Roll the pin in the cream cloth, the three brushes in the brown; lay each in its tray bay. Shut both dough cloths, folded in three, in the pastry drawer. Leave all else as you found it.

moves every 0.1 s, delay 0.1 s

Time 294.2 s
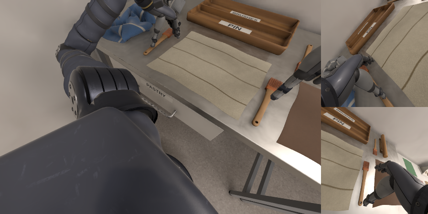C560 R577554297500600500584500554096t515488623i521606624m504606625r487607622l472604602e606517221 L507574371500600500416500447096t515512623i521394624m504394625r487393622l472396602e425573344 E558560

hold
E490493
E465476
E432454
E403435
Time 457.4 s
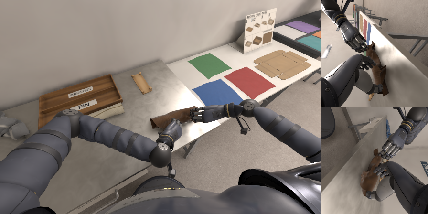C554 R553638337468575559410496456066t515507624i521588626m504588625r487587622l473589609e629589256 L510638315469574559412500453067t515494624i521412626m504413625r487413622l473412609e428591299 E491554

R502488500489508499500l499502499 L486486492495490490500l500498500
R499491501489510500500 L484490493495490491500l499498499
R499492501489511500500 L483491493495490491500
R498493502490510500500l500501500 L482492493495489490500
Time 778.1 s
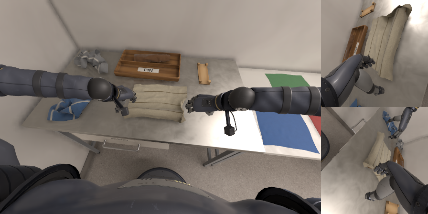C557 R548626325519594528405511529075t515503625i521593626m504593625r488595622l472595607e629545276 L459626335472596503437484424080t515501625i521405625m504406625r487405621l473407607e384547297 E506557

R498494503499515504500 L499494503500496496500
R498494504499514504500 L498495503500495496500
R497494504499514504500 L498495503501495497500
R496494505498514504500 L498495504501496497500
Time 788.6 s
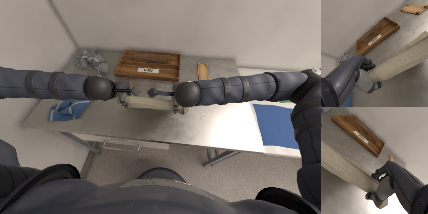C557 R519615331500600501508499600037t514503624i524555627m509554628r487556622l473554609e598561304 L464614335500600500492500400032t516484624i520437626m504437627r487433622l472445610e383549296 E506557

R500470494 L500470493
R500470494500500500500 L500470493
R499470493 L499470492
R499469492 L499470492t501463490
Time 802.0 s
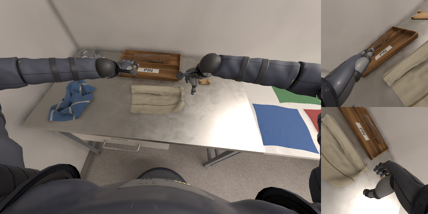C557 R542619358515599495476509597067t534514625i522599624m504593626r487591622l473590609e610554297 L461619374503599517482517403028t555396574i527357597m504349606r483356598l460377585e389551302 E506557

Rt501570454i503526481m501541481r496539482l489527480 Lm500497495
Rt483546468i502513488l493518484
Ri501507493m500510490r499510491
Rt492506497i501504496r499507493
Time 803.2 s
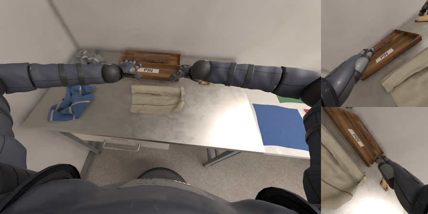C557 R534622366511599510483491598030t555603575i527644596m504653602r482645597l460621588e604560301 L464622377504596527485527405028t556396574i527357597m504350606r483356598l460377585e391556304 E506557

R488515515513506504500t500501500 L507515506508498499500e510514506
R490517514512506504500 L506517507508498499500e511515506
R491518513512505504500t500500501 L505518507507498499500m500501500e509519503
R492519512513505504500 L504518507507497499500m500497496e509521502
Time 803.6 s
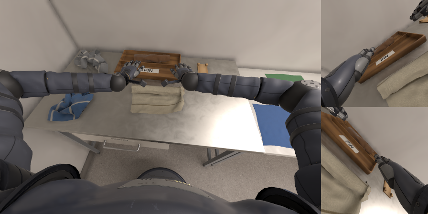C557 R529629374506596528493472596029t556604574i527644597m504653602r482645597l460621588e598570302 L467629381504593538488538408028t556396574i527357597m504350606r483356598l460377585e395563306 E506557

R494519511513505503500t501500500 L504519507507497499500m500496495e510520502
R496520510512505503500 L503520507508498499500e510520501
R499522509512505504500t501500500 L502521507507498499500
R500524508508503503500t497501500e488519497 L501523507504499500500
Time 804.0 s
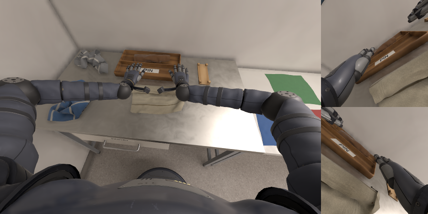C557 R526637380504589545502455589030t557604574i527644597m504653602r482645597l460621588e592581301 L469637384504588548492548413028t556396574i527357597m504350606r483356598l460377585e399572307 E506557

R500524508504501501500e488513499 L501524507502500500500
R501521507t501500500e490510499 L501522506
R500517503t501500500 L501517504
R501509501 L500509502
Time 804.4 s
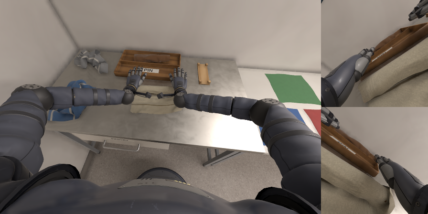C557 R526647384503586552506448585029t555604575i527644597m504653602r482645597l460621588e587587300 L469647388504586551493551414028t556396574i527357597m504350606r483356598l460377585e404579307 E506557

R500502500
hold
Rt501500500 L500500499
R500500500
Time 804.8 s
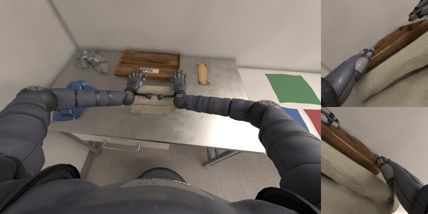C557 R526650384503585552506448585029t555604574i527644597m504653602r482645597l460621588e586589300 L469650388504586551493551414028t556396574i527357597m504350606r483356598l460377585e405580308 E506557

R501504500t501500500 L500504500500499500500
R501508500t497501500 L500508500
R500510500499501500500 L501509499
R499508500t501500500 L501508499m500501500
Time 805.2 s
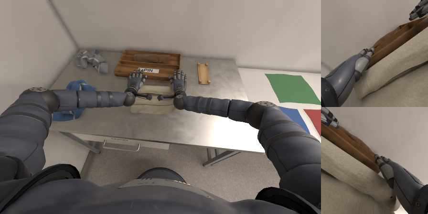C557 R526652384503586552506448585029t555604574i527644597m504653602r482645597l460621588e586589300 L469652388504586551494551414028t556396574i527357597m504350606r483356598l460377585e406582307 E506557

R500505500t501500500 L500505500501499500500m500497496
Lm500496495
R500500500 L501500500500500500500
hold
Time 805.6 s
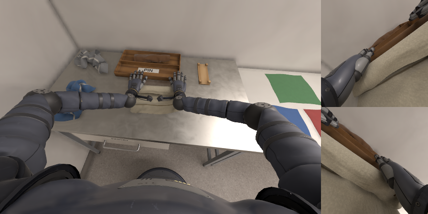C557 R526654384504586551506449586029t555604574i527644597m504653602r482645597l460621588e585591299 L469654388503585552495552415028t556396574i527357597m504350607r483356598l460377585e407584307 E506557

Rt501499500
R500501500 L499500500
Rt501500500 L499501500
R500502500 L500502500
R500502500 L501502500
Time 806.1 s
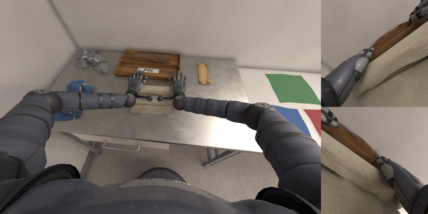C557 R526654384504586551506449586030t556603574i527644597m504653602r482645597l460621588e584591299 L469654388503586552495552415028t556396574i527357597m504350606r483356598l460377585e407584307 E506557

R500502500t499500500 L500503499
R500502500
Rt499500500 L500504500
R500502500
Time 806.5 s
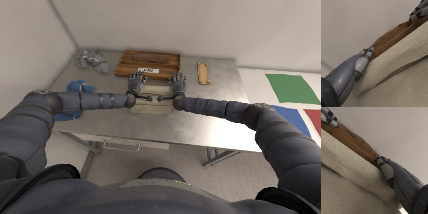C557 R526655385504586551507449586030t555604574i527644597m504653602r482645597l460621588e584591299 L469654388504586552495552415028t556396574i527357597m504350606r483356598l460377585e407584307 E506557

L500503500
Rt501500500
hold
hold
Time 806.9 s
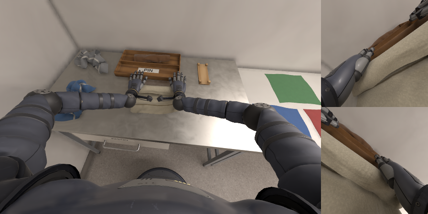C557 R526655385504586551507449586030t555604574i527644597m504653602r482645597l460621588e584591299 L469654388504586551495552414028t555396574i527357597m504350606r483356598l460377585e407584307 E506557

R501502500
hold
hold
hold
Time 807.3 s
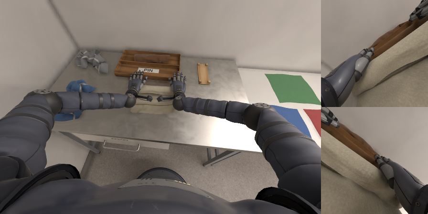C557 R526655384504586551507449586030t556604574i527644597m504653602r482645597l460621587e584591299 L470654388504586551495552414028t555396574i527357597m504350606r483356598l460377585e407584307 E506557

R501502499 L500503499
R500502497 L499503496
R500502493 L499503493
R500502489 L499503489
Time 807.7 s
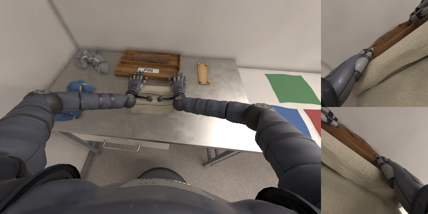C557 R526655384504586551507449586030t556604574i527644597m504653602r482645597l460621587e585592299 L469654388504586551495552414028t555396574i527357597m504350606r483356598l460377585e407584307 E506557

R500502488 L499503487
R500502488 L499503487
R500502487 L499503487
R500502487 L499503487
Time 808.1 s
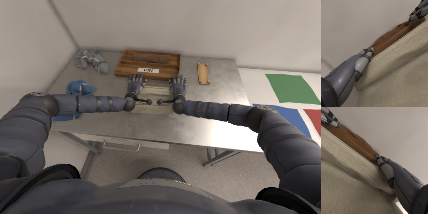C557 R525655379504586551507449586030t556604574i527644597m504653602r482645597l460621587e587593298 L469655382504586552495552415028t555396574i527357597m504350606r483356598l460377585e404585305 E506557

R500502487 L499502487
R500501488 L499502487
R499501488t499500500 L499502487
R499501487 L499502487
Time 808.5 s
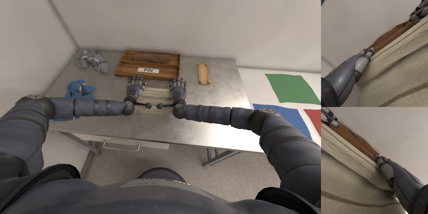C557 R525655373504586551507449586029t556604574i527644597m504653602r482645597l460621587e589594295 L469655377504586552495552415028t555396574i527357597m504350606r483356598l460377585e402585303 E506557

R499501487 L499502487
R499502487t501500500 L499502486
R499502489 L499503488
R499501492 L499503491
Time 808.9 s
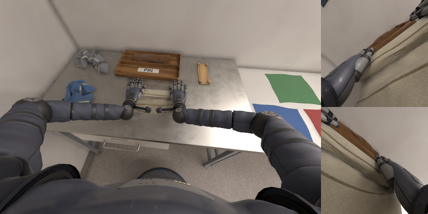C557 R525655367504586551507449586029t555604574i527644597m504653602r482645597l460621587e591595293 L468655371504585552495552415027t556396574i527357597m504350606r483356598l460377585e400586301 E506557

R500502495 L499502494
Rt501499501
Lt500501501
L500502500
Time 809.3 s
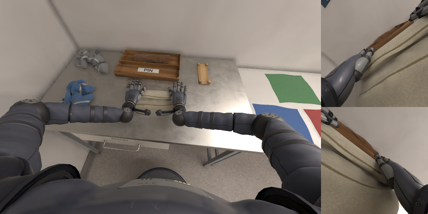C557 R524655364504586551507449586029t556604574i527644597m504653602r482645597l460621587e592596293 L468655368504585552495552415027t555396574i527357597m504350606r483356598l460377585e398587300 E506557

Lt499500501
Rt500499501 Lt500501501
R500501499l500502497 L500502498t499500501
R500501496t500499502 L500503495t497500501
R500502492 L499503492t499500501
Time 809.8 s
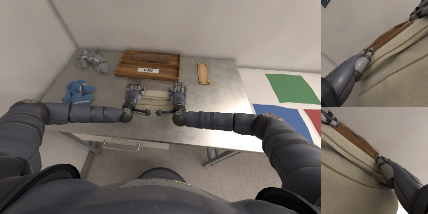C557 R524655364503586551507449586029t555604574i527644597m504653602r482645597l460621587e592596292 L468655368504585552495552415027t554395574i527357597m504350606r483356598l460377585e398587299 E506557

R499502488 L498503488t498500501
R499502486 L498503485
R499502486t501499501 L499502485
R499502486 L499502485
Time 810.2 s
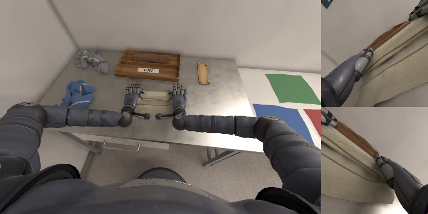C557 R524655358504586551507449586030t556604575i527644597m504653602r482645597l461621587e593597291 L468656362504585552495552415027t552395574i527357597m504350606r483356598l460377585e397588297 E506557

R499502485 L499502485
R499502485 L499502485
R499502485 L498502486
R499502485t500500501 L498502485m500501500
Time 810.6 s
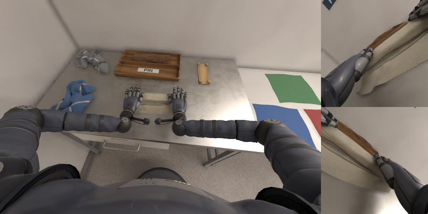C557 R523656352504586551507448585030t557603575i527644597m504653602r482645597l461621587e594599288 L467656356504585552495552415026t551395574i527357597m504350606r483356598l460377585e395589295 E506557

R499501485 L499502485t500501502m500497496
R499501486t498500500 L500501485m500496495
R499501486t499501499 L499502485t503500500m500496494
R499502485 L499502485t504500499m500500498
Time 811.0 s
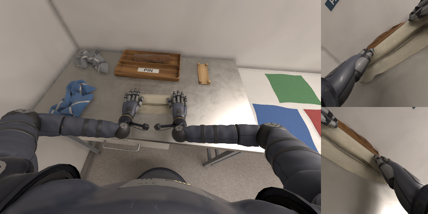C557 R523656345504586551506449586030t555603575i527644597m504653602r482645597l461621587e595601286 L467656349503585552495552415028t551396576i527357597m504349605r483356598l460377585e393590292 E506557

R499502485 L499502485m500497495
R499502485 L499502485m500497495
R499502485 L499502485t501500500m500497495
R499502486i500499500 L499502485m500498496
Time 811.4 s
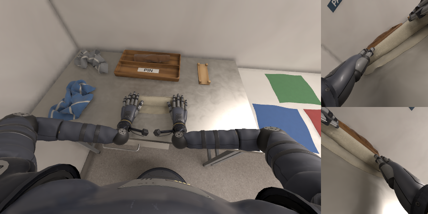C557 R523656339504586551507448585030t556604574i527645596m504653602r482646596l461621587e596603283 L466657343503585552494552415029t555396575i527357597m504346602r483356598l460377585e392591290 E506557

R499503485r501498502 L499502485t501500500m500498495
R499502485i500498502 L498502485t501500500m501498494
R499502485r501497503 L498503485i500501502m500497493
R499502487i500498503m500499501r501497504 L499502488m500500498
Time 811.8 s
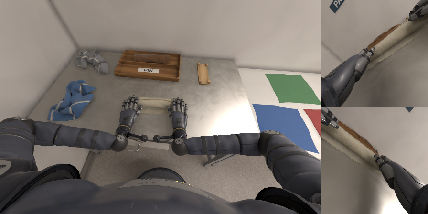C557 R522656332504585552506448585030t556604574i527644595m504654601r482646596l461621587e596605281 L466657336503585552494552415032t557397574i527355595m505344599r483355598l460377585e391592287 E506557

R499502490m500499502r501497504 L499501490t499499500m500502503
R499502494i500498502 L500501494i499503504m500503506
Rm500498503r501497503 Lm500502503
Lt501500500i499503504m500502503
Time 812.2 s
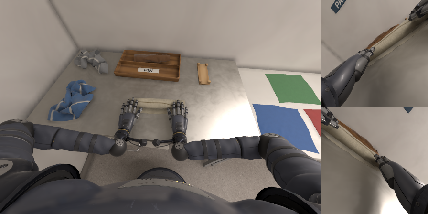C557 R522657328504585552506448585030t556604574i527643597m504655600r483645597l461622587e597607279 L465657332503585552494552415031t556396574i527355596m504345599r483355597l460377585e390593285 E506557

Rm500497503 Lt499500500i499503503m500502503
Rr500498502 Li499502502
Lt501500500i500501501m500503504
Rm500497503 Lt499500500i500501501
